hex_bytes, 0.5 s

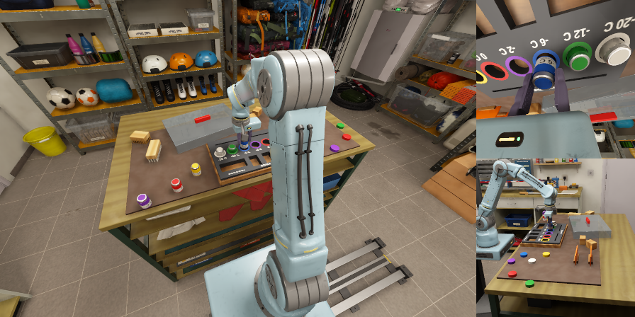R 10 462 564, 0 100 0, -94 0 -34, 33. Base. Camera 544, 0 71 70, 100 0 0

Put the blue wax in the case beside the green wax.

7EF7FA87E80080080094E800800800
